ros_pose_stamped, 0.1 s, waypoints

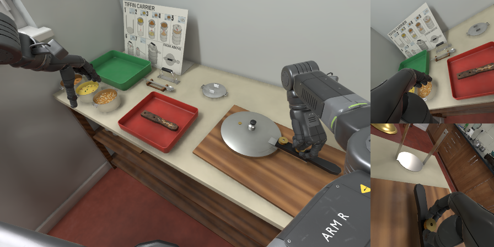R 506 -450 871, 0 -1 -100, -89 -46 0, 18, tips 15 29 124, 24 62 125, 7 64 125, -10 43 55, -22 42 51. L 466 192 1051, 0 0 -100, -100 0 0, 96, tips 15 12 123, 21 -106 124, 4 -106 125, -13 -107 122, -28 -104 102. Base. Camera 118 -206 1368, 64 20 -75, 22 -97 -7
right_pose: {position: {x: 0.5064, y: -0.4498, z: 0.8707}, orientation: {x: 0.854, y: -0.520, z: 0.002, w: 0.003}}
right_gripper: {position: 0.0184}
right_thumb: {thumb_x: 0.0155, thumb_y: 0.0294, thumb_z: 0.1239}
right_index: {index_x: 0.0238, index_y: 0.0619, index_z: 0.1252}
right_middle: {middle_x: 0.0067, middle_y: 0.0638, middle_z: 0.1252}
right_ring: {ring_x: -0.0102, ring_y: 0.0428, ring_z: 0.0555}
right_little: {little_x: -0.0220, little_y: 0.0419, little_z: 0.0507}
left_pose: {position: {x: 0.4664, y: 0.1923, z: 1.0512}, orientation: {x: 0.707, y: -0.707, z: -0.001, w: 0.000}}
left_gripper: {position: 0.0960}
left_thumb: {thumb_x: 0.0151, thumb_y: 0.0120, thumb_z: 0.1231}
left_index: {index_x: 0.0211, index_y: -0.1057, index_z: 0.1242}
left_middle: {middle_x: 0.0040, middle_y: -0.1062, middle_z: 0.1253}
left_ring: {ring_x: -0.0125, ring_y: -0.1069, ring_z: 0.1216}
left_little: {little_x: -0.0281, little_y: -0.1044, little_z: 0.1022}
base: {forward: 0.0000, left: 0.0000, turn_left: 0.000}

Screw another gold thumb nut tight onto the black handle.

right_pose: {position: {x: 0.5064, y: -0.4498, z: 0.8707}, orientation: {x: 0.868, y: -0.496, z: 0.003, w: 0.001}}
right_gripper: {position: 0.0210}
right_thumb: {thumb_x: 0.0145, thumb_y: 0.0284, thumb_z: 0.1239}
right_index: {index_x: 0.0241, index_y: 0.0632, index_z: 0.1254}
right_middle: {middle_x: 0.0068, middle_y: 0.0661, middle_z: 0.1253}
right_ring: {ring_x: -0.0106, ring_y: 0.0423, ring_z: 0.0560}
right_little: {little_x: -0.0216, little_y: 0.0419, little_z: 0.0507}
left_pose: {position: {x: 0.4663, y: 0.1925, z: 1.0515}, orientation: {x: 0.707, y: -0.707, z: -0.001, w: 0.000}}
base: {forward: 0.0001, left: -0.0001, turn_left: 0.000}
